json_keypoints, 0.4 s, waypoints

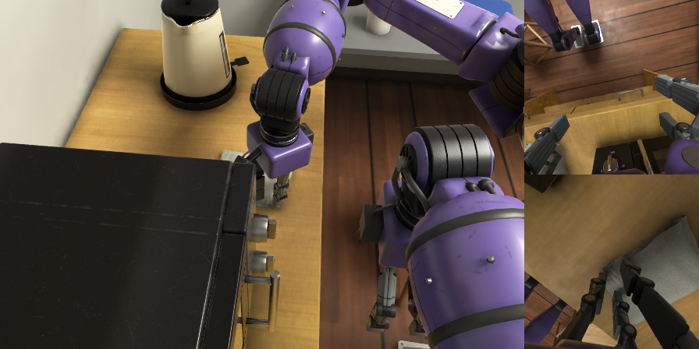R 538 -58 27, 2 -2 -100, 56 -83 3, 17. L 363 177 156, 0 0 -100, 0 100 0, 128. Camera 515 506 756, 5 -64 -77, -100 -10 1
{"right": {"points": [536.1, -55.4, 146.9, 527.8, -42.9, 26.4, 548.3, -73.5, 27.4]}, "left": {"points": [363.4, 177.5, 276.3, 363.3, 251.4, 156.3, 363.5, 103.5, 156.3]}}

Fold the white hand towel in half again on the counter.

{"right": {"points": [537.7, -64.3, 194.0, 528.4, -50.4, 73.5, 550.6, -83.4, 74.5]}, "left": {"points": [363.6, 177.5, 276.4, 363.5, 251.5, 156.4, 363.7, 103.5, 156.4]}}
